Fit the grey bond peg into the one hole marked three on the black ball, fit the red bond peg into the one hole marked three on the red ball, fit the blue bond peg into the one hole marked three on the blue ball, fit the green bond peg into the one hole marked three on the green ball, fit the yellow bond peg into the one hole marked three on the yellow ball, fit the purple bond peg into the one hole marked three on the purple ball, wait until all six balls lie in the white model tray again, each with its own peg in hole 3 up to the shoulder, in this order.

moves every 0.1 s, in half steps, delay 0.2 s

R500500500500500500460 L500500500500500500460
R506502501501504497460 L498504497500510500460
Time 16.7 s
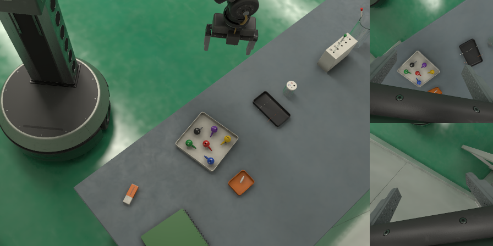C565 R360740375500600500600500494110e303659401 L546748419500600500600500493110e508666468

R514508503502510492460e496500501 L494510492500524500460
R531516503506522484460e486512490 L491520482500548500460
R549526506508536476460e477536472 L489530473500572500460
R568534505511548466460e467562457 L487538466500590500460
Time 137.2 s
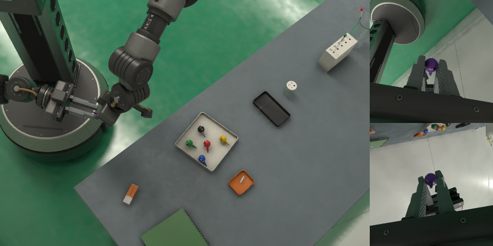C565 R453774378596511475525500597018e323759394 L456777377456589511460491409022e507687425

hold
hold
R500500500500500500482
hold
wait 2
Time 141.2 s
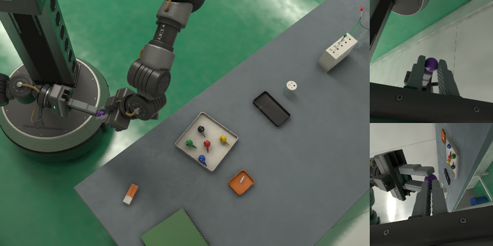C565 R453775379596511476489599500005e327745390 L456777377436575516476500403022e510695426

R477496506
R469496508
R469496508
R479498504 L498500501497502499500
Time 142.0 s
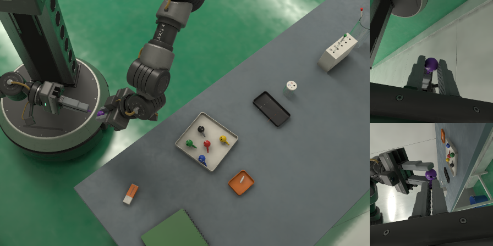C565 R447774381596511476489599500005e321744388 L456777377436575516469493405022e510694427

L498498501430582518500
L498498501428584519500
L498498501427584517500
L500500500426586518500
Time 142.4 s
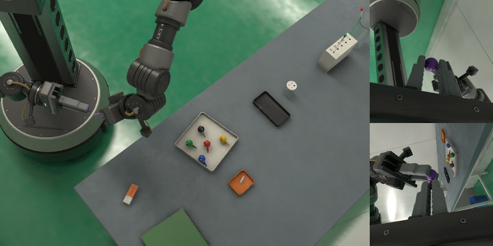C565 R447774381596511476489599500005e321744388 L456777377436575516429449452022e509691426

L500500500427586517500
L500500500428586519500
R500500500 L498498501428584519500
R503500501 L498498501428584519500
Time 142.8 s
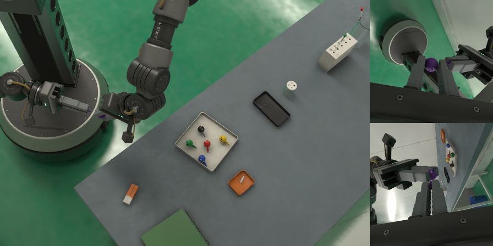C565 R447774381596511476489599500005e321744388 L456777377437576516427435519022e507688425

R504500499 L500498500427586517500
R506500498 L500500500427586517500e487484492
R506500498 L500500500428586519500
R507502500 L500500500433582518500
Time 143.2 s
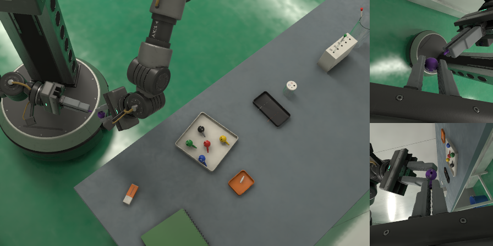C565 R448774380596511476489599500005e322744388 L456776377437576516473460588022e504683423

R507500500 L500500500442570514500
L498500501458550509500
L498500501477528506500
hold
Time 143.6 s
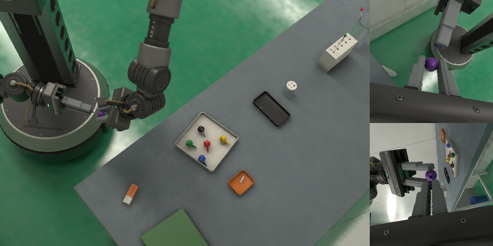C565 R449775380596511476489599500005e323745389 L456777377437576516519495598022e502680422

hold
hold
R503502498
R505502497
R509502496
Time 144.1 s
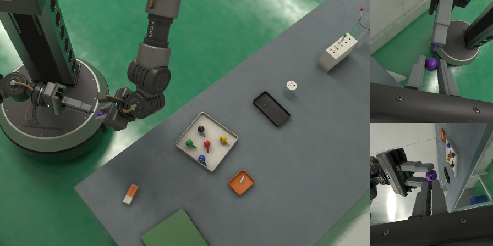C565 R449774380596511476489599500005e323745389 L455777377437576516526501596022e501679421

R509502496
R512502497
R511500498
R511500498
